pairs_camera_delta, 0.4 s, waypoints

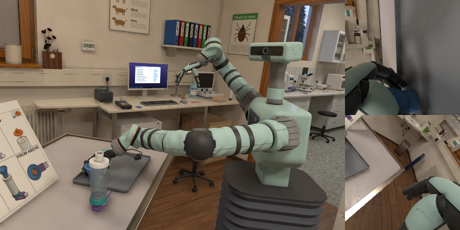R 72 -141 1213, -9 97 24, -99 -10 6, 81, tips 13 -10 103, 18 89 104, 3 90 105. L -281 212 922, -39 85 -36, 87 20 -46, 50, tips 13 -8 104, 17 -70 106, 3 -71 105. Base. Camera 471, 9 -97 -24

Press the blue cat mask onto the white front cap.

R: position x=+0 y=+0 z=-1 rotation rx=+0.2 ry=+0.0 rz=+0.0 | L: position x=+0 y=+0 z=+0 rotation rx=+0.1 ry=+0.0 rz=+0.0 grip=-16 thumb thumb_x=+0 thumb_y=-8 thumb_z=+0 index index_x=+0 index_y=+8 index_z=+0 middle middle_x=+0 middle_y=+9 middle_z=+0 | base forward=+0 left=+0 turn_left=+0.0
